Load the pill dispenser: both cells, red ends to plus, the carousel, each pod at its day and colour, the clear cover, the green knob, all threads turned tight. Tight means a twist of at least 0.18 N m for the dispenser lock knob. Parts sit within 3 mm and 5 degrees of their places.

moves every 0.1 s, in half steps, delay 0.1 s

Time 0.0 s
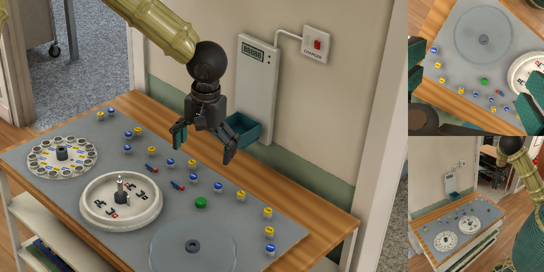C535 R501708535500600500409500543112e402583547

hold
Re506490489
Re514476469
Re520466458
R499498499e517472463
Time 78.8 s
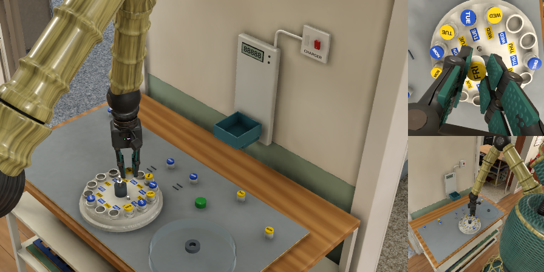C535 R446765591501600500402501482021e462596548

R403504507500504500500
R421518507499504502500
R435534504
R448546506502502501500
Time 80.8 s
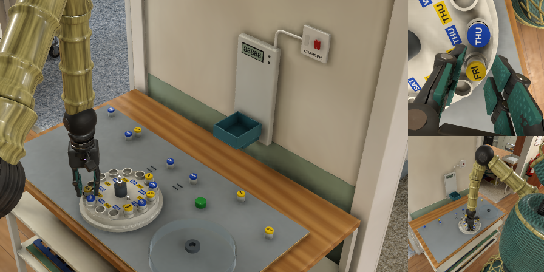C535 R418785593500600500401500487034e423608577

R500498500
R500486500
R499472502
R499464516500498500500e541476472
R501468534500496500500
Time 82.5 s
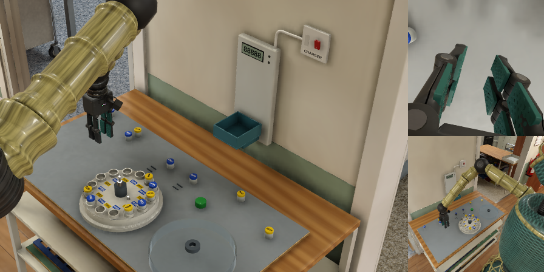C535 R419782659500600499436499423034e458642580

R498514624503454499500
R500512623503454499500
R497510619503458499500e444606540
R497510611503464499500
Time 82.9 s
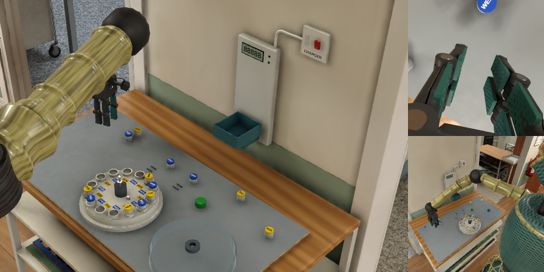C535 R420784685500600499465499406034e451663588

R497510597503474499500
R496508582504484498500
R495506562504492498500
R494504544504496498500
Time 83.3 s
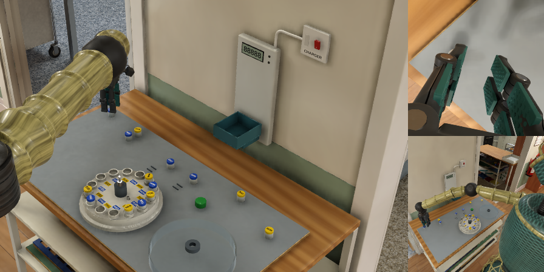C535 R420786706499600498485498401034e435685595

R495502525
R495500511
R498498503503500499500
hold
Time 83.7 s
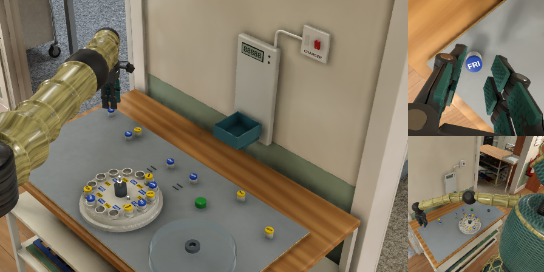C535 R420787712500600499486499401034e425693597

hold
hold
Re507506497
hold
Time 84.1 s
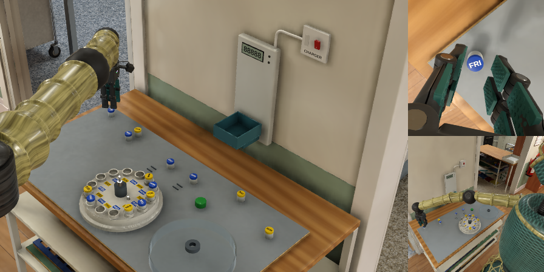C535 R419787712500600500486500401034e425693597

Re509516497
hold
Re507516497
R497504501
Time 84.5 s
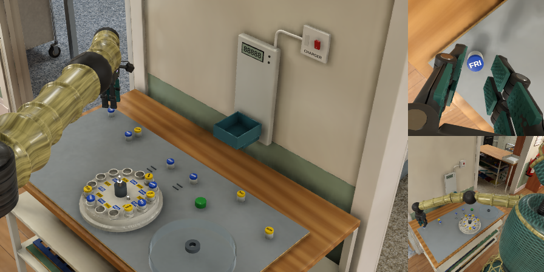C535 R420787712500600500486500401034e427695596

R496518502
R495528504
R494532501
R499524502
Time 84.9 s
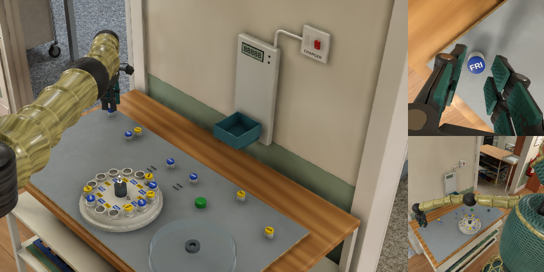C535 R419790712500600500486500401034e424700596

R500516500e486526500
R498510499500500500482
hold
hold
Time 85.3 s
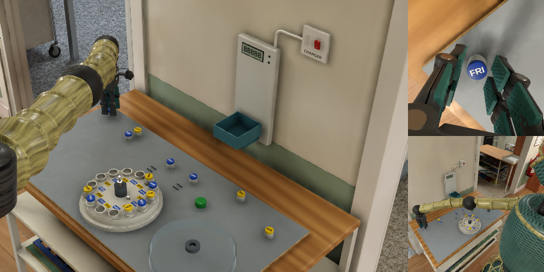C535 R419794712500600500486500401031e421705596

R500500500
R500494500
R500478500
R502466494500498500500
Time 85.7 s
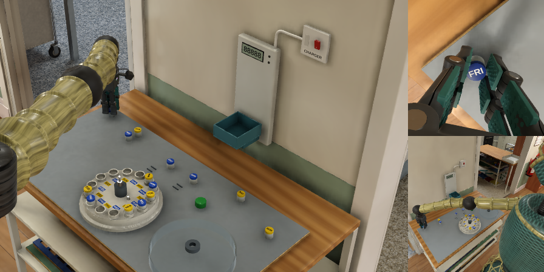C535 R419794712500600500486500401021e421705596

R500464478500496500500
R501468460500494500500
R501476441499488502500
R501484423499480502500e611448464
